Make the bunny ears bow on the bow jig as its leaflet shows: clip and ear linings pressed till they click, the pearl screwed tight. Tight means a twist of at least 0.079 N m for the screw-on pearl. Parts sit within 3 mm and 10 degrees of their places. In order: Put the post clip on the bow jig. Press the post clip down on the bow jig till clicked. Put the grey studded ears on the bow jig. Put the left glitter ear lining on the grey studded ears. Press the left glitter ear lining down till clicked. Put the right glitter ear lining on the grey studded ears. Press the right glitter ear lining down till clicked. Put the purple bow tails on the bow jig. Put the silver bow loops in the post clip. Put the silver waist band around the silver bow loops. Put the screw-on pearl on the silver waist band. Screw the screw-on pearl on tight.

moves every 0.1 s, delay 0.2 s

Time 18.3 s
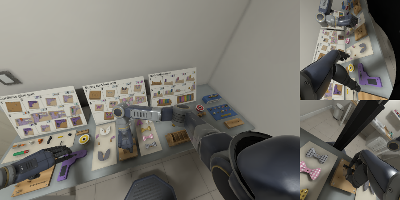C547 R467659301501600502523501403000t518536606i519556608m507545563r490543555l478542550e533599317 L396627274477595522424496435096t515512623i521394624m504394625r487393622l472396602e423630213

R499517500500499501500
R502508501
hold
R500500499
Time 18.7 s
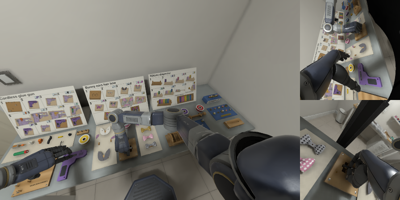C547 R465665301501600500525500403000t518536606i519556608m507545563r490543555l478542550e527601314 L395627274477595522424496435096t515512623i521394624m504394625r487393622l472396602e422630213

R500500499
hold
hold
hold
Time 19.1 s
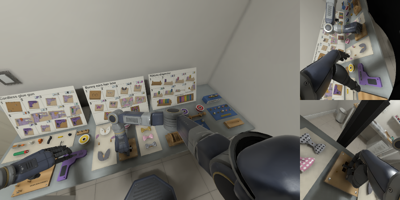C547 R465665301500600500525500403000t518536606i519556608m507545563r490543555l478542550e527601314 L395627274477595522424496435096t515512623i521394624m504394625r487393622l472396602e422630213

hold
R502499500
R503499500
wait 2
R501500499
